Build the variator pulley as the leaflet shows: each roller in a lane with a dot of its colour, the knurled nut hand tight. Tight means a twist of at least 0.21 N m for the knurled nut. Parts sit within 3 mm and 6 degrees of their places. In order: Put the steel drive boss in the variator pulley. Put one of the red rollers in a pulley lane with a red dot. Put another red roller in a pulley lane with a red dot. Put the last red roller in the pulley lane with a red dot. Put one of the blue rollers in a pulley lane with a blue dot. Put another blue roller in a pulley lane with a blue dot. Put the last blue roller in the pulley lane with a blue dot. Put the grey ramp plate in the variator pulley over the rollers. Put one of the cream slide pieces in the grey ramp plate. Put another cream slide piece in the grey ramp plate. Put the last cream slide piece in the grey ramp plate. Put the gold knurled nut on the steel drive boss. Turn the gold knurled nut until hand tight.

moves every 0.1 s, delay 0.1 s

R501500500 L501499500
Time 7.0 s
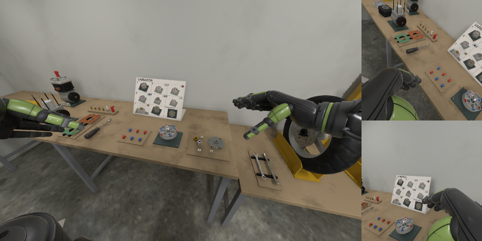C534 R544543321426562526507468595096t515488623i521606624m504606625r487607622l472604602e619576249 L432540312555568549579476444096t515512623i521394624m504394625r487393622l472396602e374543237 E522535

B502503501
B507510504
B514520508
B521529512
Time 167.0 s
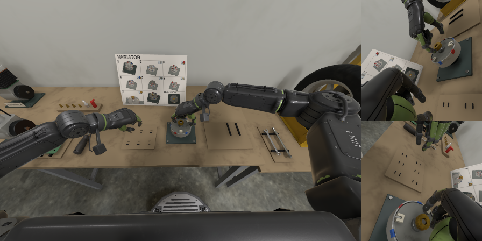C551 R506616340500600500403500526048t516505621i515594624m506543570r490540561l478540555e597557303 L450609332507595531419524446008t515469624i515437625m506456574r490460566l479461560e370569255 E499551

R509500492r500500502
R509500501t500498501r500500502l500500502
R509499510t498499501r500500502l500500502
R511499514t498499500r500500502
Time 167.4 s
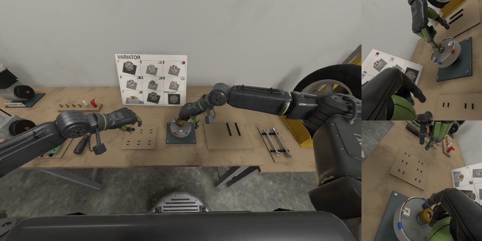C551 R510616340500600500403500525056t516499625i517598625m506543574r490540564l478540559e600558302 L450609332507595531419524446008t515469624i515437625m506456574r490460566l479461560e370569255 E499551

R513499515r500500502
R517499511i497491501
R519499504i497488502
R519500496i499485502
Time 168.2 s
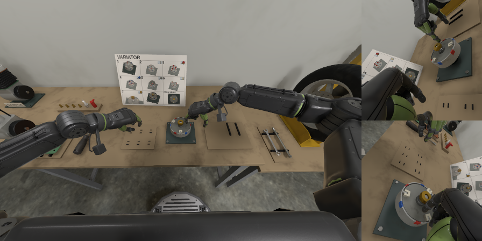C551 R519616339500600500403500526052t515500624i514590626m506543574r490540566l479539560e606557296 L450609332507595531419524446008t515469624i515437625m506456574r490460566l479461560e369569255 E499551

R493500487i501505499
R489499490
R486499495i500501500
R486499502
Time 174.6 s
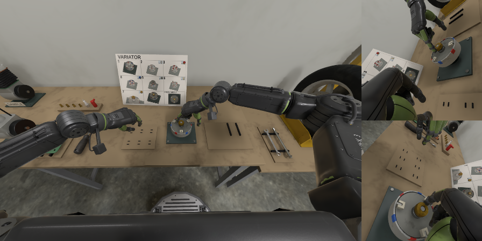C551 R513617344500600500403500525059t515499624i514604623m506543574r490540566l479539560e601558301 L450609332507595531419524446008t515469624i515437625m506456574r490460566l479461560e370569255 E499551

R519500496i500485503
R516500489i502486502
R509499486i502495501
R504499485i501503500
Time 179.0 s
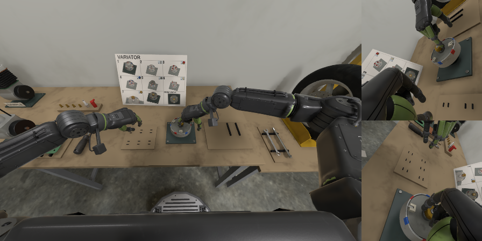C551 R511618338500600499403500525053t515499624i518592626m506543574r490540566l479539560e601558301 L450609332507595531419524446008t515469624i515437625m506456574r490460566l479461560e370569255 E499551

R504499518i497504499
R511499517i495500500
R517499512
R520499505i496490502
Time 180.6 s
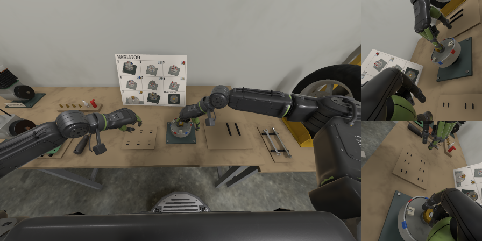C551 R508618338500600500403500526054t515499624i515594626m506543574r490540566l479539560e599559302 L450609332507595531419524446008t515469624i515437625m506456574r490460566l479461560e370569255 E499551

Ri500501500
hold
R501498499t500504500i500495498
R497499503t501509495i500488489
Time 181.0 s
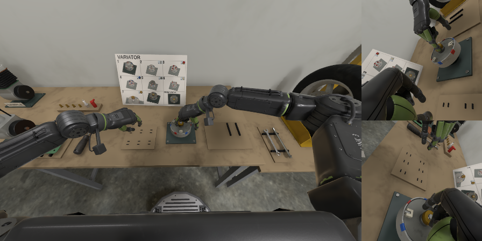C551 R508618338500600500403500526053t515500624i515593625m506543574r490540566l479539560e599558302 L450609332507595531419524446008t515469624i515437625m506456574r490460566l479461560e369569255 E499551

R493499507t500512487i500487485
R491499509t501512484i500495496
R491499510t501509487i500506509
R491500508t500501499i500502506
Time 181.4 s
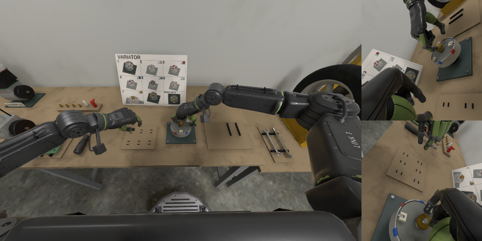C551 R504618342500600500403500526034t516515609i515585619m506543574r490540566l479539560e595559304 L450609332507595531419524446008t515469624i515437625m506456574r490460566l479461560e370569255 E499551

R492501507t499501503i501490491m500500499r500500499l500500498
R495503504t500503498i501489485m500500501r500500501l501500500
R499504500t500502496i501493489
R501505499i500501496m500500501r500500501l500500501
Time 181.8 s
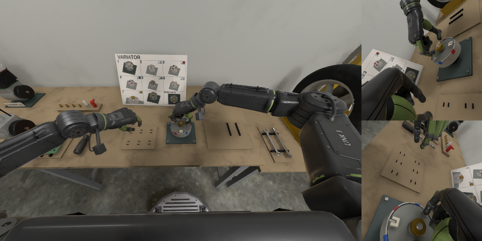C551 R502619344500600500403500526027t516518609i516576610m506543574r490540566l479539559e592559306 L450609332507595531419524446008t515469624i515437625m506456574r490460566l479461560e370569255 E499551

R502505499t501502498i501497499
R501503499i501496499m500500499r500500499l500500499
R501502499t500506499i501492498m500500497r500500497l500500497
Rt500501500i500499500m499500500r500501500l501500500
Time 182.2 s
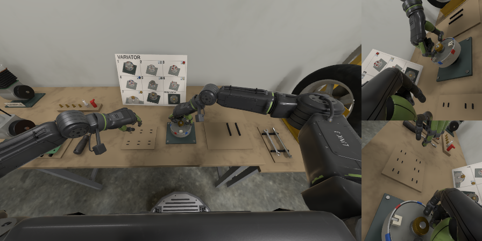C551 R502621344500600500403500526022t517520606i517571607m506543573r490540565l479539559e592561306 L450609332507595531419524446008t515469624i515437625m506456574r490460566l479461560e370569255 E499551

Rt500504499i500497499m500500499r500501499l500500499
Rt500499500i499503501m500500502r500500502l500500501
Rl500500501
Rt501503501i501496501m500500501
Ri501495500
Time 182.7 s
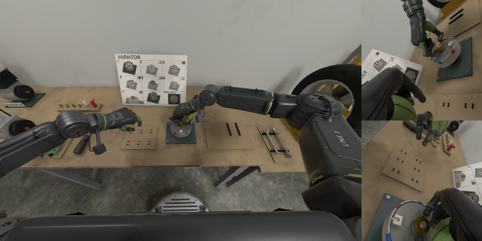C551 R502621344500600500403500526020t516522606i517571608m506543574r490540566l479539560e592561306 L450609332507595531419524446008t515469624i515437625m506456574r490460566l479461560e370569255 E499551

hold
Rt500503500i499500500
hold
Rt500501499i501496499r500500499
Rt500507497i502489496m500500497r500500497l500500498
Rt501514494i503483492
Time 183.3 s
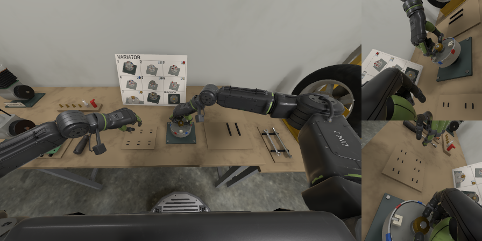C551 R502621344500600500403500526014t517526606i517568608m506543574r490540566l479539560e592561306 L450609332507595531419524446008t515469624i515437625m506456574r490460566l479461560e370569255 E499551

Rt501517493i503481490m500500497r500500497l501500497
R501499499500505500500t501515493i503483491m500500497r500500497
R501499499500509500500t502513495i503486493m500500497r500500497l501501497
R501499500500511501500t501508497i502489496m500500497r500500497
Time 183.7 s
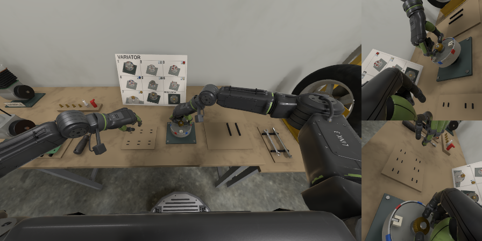C551 R502621344501600500405501530013t517527606i517567608m506543570r490540562l479539556e592560306 L450609332507595531419524446008t515469624i515437625m506456574r490460566l479461560e370569255 E499551

R502499500500512501500m500500497r500500497l500500498
R502499499500512500500t501509497m500500497r500500497l500500498
R502499499500511500500t501510496i502488494m500500497l500500498
R502499499500511500500t501512495i502487493m500500497r500501498l500501498
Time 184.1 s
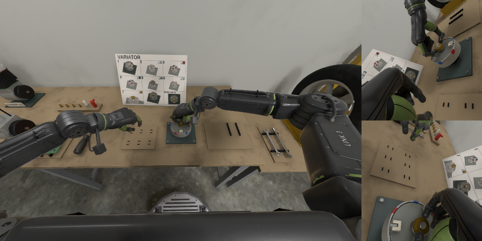C551 R502621344500600500412500547013t517527607i517566608m506544566r491540559l479540553e593560305 L450609332507595531419524446008t515469624i515437625m506456574r490460566l479461560e370569255 E499551

R502499499500512500500t501510496i502488494l500501498e500500500
R502499500501512500500t501512495i502486493m500501498
R502499500501511500500t501514494i503485492r499501499l500501499
R502499500500511500500t501516493i503483491m500501499
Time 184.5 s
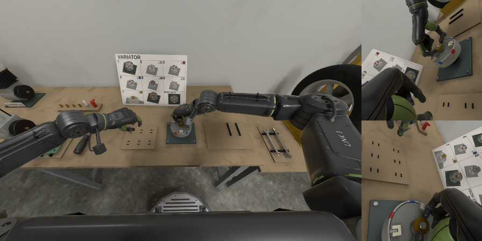C551 R502621344500600500421500561014t518527606i517566608m506544563r491541557l478541551e593561305 L450609332507595531419524446008t515469624i515437625m506456574r490460566l479461560e370569255 E499551

R502499500500511500500t501518492i504481489r499501499
R502499500500511501500t501520491i504479488r500502499
R502499500500511501500
R501499499500511500500e496501502
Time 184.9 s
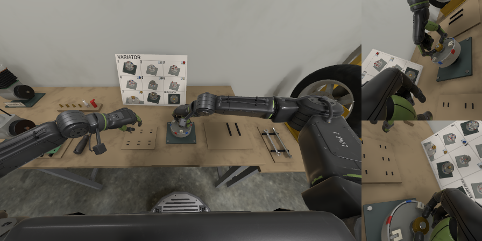C551 R503621344500600500433500574014t518527607i520566608m506545563r490542556l478542551e592563306 L450609332507595531419524446008t515469624i515437625m506456574r490460566l479461560e370569255 E499551

R501499499500512500500
R501499499500511500500
R501499499500511500500t504518492i500481489
R502499499500511500500t505519491
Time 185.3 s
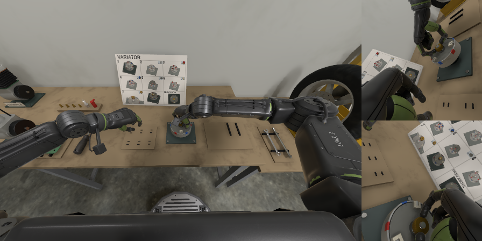C551 R502621344500600500447500585013t515527607i521566608m506545563r490543556l478542551e590564307 L450609332507595531419524446008t515469624i515437625m506456574r490460566l479461560e370569255 E499551

R502499500500511500500t505520490i501480487
R502499500500511500500
R502499499501512500500i504480488
R502499499501512500500
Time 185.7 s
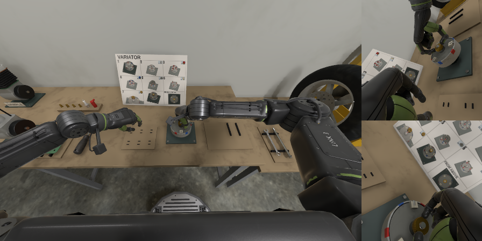C551 R503621344500600500462500592014t518527607i518566609m506545563r490543556l478542551e587565308 L450609332507595531419524446008t515469624i515437625m506456574r490460566l479461560e370569255 E499551

R502499500500511500500
R502499500500511500500
R502499500501511501500e492500503
R502499500500511501500
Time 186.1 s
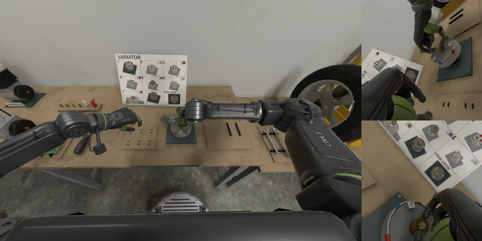C551 R503621344500600500477500597014t519526607i517566608m506545563r490543556l478542551e585567308 L450609332507595531419524446008t515469624i515437625m506456574r490460566l479461560e370569255 E499551

R502499500500511500500
R502499500500512500500
R502499500500512500500
R502499500501511500500
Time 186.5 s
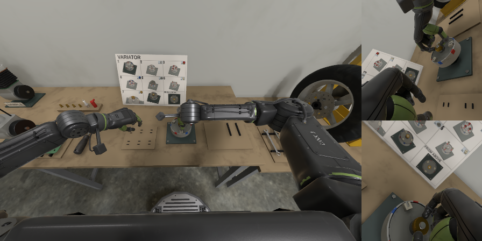C551 R503621344500600500496500600014t519526607i517566608m506545563r490543556l478542551e580568310 L450609332507595531419524446008t515469624i515437625m506456574r490460566l479461560e370569255 E499551

R502499500501511500500
R502499500500512500500
R502499500500512500500
R502499500500511500500
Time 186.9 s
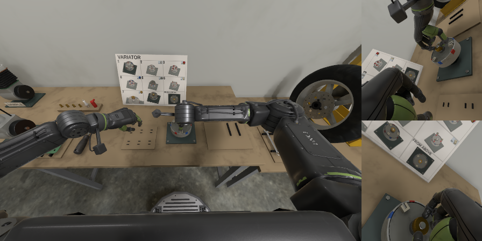C551 R503621344500600500514500599014t519526607i517566608m506545563r490543556l478542551e576570311 L450609332507595531419524446008t515469624i515437625m506456574r490460566l479461560e370569255 E499551

R502499500500511500500
R502499500500512500500e489499503
R502499500500512500500
R502499500500511500500
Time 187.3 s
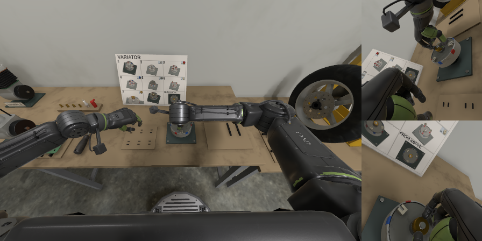C551 R503621344500600500529500596014t519526607i517566608m506545563r490543556l478542551e572570312 L450609332507595531419524446008t515469624i515437625m506456574r490460566l479461560e370569255 E499551

R502499500500511500500
R502499500500511500500
R502499500500512500500t500520490e488496503
R502499500500512500500e489491504
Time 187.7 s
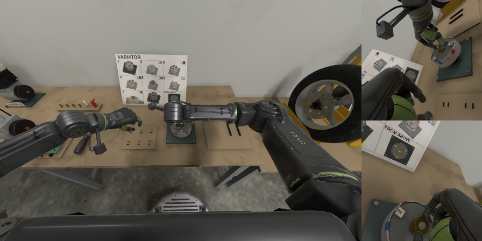C551 R503621344500600500546501589014t519526607i517566608m506545563r490543556l478542551e567571313 L450609332507595531419524446008t515469624i515437625m506456574r490460566l479461560e370569255 E499551

R502499500500511500500e489489504
R503499500500511500500e490488504
R503499500500512499500e489487504
R503499500500512499500e488487504
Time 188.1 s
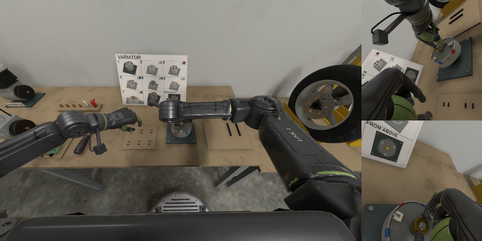C551 R503621344499600500559501581014t517526607i518566608m506545563r490543556l478542551e564567314 L450609332507595531419524446008t515469624i515437625m506456574r490460566l479461560e370569255 E499551

R503500500500511500500e490489503
R503499500500507500500
hold
hold
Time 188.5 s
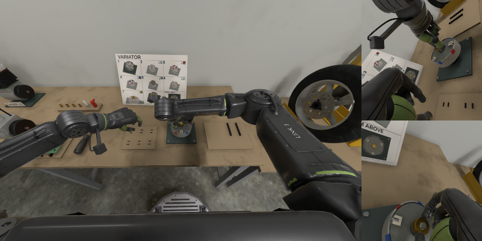C551 R503621344500600500570500571014t516526607i518566608m506545563r490543556l478542551e560563315 L450609332507595531419524446008t515469624i515437625m506456574r490460566l479461560e370569255 E499551

R501499499500500500500
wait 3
R501499499
hold
hold
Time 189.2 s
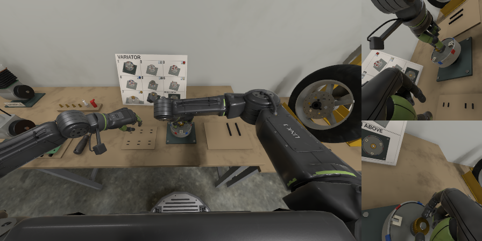C551 R502621344500600500570500571014t516526607i518566608m506545563r490543556l478542551e559563315 L450609332507595531419524446008t515469624i515437625m506456574r490460566l479461560e370569255 E499551

hold
Rt503515494i503485492
Rt501504498i501495498
Rt500499500i500501500
Rt499496500i499504500
Rt499494501i499507500m500500501
Rt500492500i498508499m500499505r500499502l500500503
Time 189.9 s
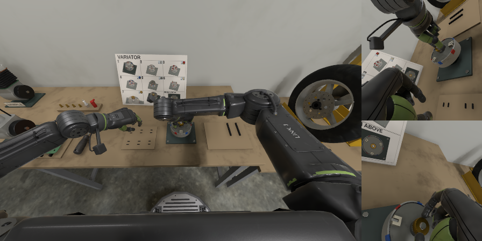C551 R502621344500600500570500571018t516524607i518568609m506545563r490543556l478542551e559563315 L450609332507595531419524446008t515469624i515437625m506456574r490460566l479461560e370569255 E499551

Rt500497499i498504499m500498507r500498506l500499504
Rt501500499i499501499m500498508r500498505l501498506
Rm500500506r500497504l500499503
Rm500501504r500498503
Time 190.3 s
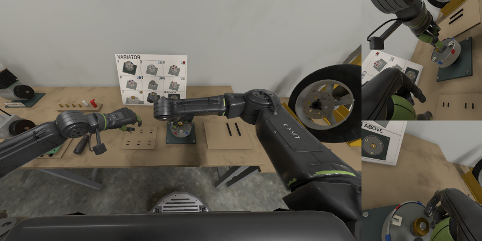C551 R502621344500600500570500571023t516520607i516574608m506542571r490541561l478540556e559563315 L450609332507595531419524446008t515469624i515437625m506456574r490460566l479461560e370569255 E499551

R501499499500499500500r500499503l500500502
R502499499500494500500e505492501
R503499500500487500500m500500501r500500502e509483502
R503499499500481500500r500501501
